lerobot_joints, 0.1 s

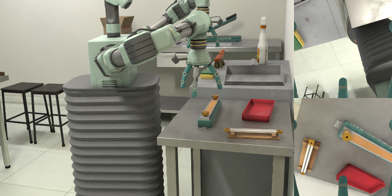R joints 118 62 -99 116 -113 123 114, 404 -321 159, 0 0 -100, 22 98 0, 142, tips 0 -82 147, 71 41 147, -71 41 147. L joints 122 29 -90 98 -104 126 -63, 437 119 260, 0 0 -100, 0 -100 0, 142, tips 0 82 147, 71 -41 147, -71 -41 147. Torso joints 356. Base. Camera 377 -1649 483, -12 96 -26, 99 11 -5
{"right_j1.pos": 118.5, "right_j2.pos": 62.0, "right_j3.pos": -98.5, "right_j4.pos": 115.6, "right_j5.pos": -113.5, "right_j6.pos": 122.9, "right_j7.pos": 114.3, "right_grip.pos": 100, "right_thumb_x.pos": 0.0, "right_thumb_y.pos": -81.8, "right_thumb_z.pos": 146.7, "right_index_x.pos": 70.7, "right_index_y.pos": 40.8, "right_index_z.pos": 146.7, "right_middle_x.pos": -70.7, "right_middle_y.pos": 40.8, "right_middle_z.pos": 146.7, "left_j1.pos": 122.4, "left_j2.pos": 29.2, "left_j3.pos": -90.4, "left_j4.pos": 98.0, "left_j5.pos": -103.9, "left_j6.pos": 125.7, "left_j7.pos": -62.7, "left_grip.pos": 100, "left_thumb_x.pos": 0.0, "left_thumb_y.pos": 82.0, "left_thumb_z.pos": 146.6, "left_index_x.pos": 71.1, "left_index_y.pos": -41.1, "left_index_z.pos": 146.5, "left_middle_x.pos": -71.1, "left_middle_y.pos": -41.0, "left_middle_z.pos": 146.5, "t1.pos": 355.7, "forward.pos": 0.0, "left.pos": 0.0, "turn_left.pos": 0.0}

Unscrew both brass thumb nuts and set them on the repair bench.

{"right_j1.pos": 118.3, "right_j2.pos": 61.9, "right_j3.pos": -98.5, "right_j4.pos": 115.6, "right_j5.pos": -113.5, "right_j6.pos": 122.7, "right_j7.pos": 114.5, "right_grip.pos": 100, "right_thumb_x.pos": 0.0, "right_thumb_y.pos": -79.8, "right_thumb_z.pos": 146.7, "right_index_x.pos": 69.7, "right_index_y.pos": 39.8, "right_index_z.pos": 146.7, "right_middle_x.pos": -69.7, "right_middle_y.pos": 39.8, "right_middle_z.pos": 146.7, "left_j1.pos": 122.2, "left_j2.pos": 28.8, "left_j3.pos": -90.4, "left_j4.pos": 98.0, "left_j5.pos": -103.9, "left_j6.pos": 125.4, "left_j7.pos": -63.7, "left_grip.pos": 100, "left_thumb_x.pos": 0.0, "left_thumb_y.pos": 80.0, "left_thumb_z.pos": 146.6, "left_index_x.pos": 69.1, "left_index_y.pos": -40.1, "left_index_z.pos": 146.5, "left_middle_x.pos": -69.1, "left_middle_y.pos": -40.0, "left_middle_z.pos": 146.5, "t1.pos": 355.7, "forward.pos": 0.1, "left.pos": 0.0, "turn_left.pos": 0.0}
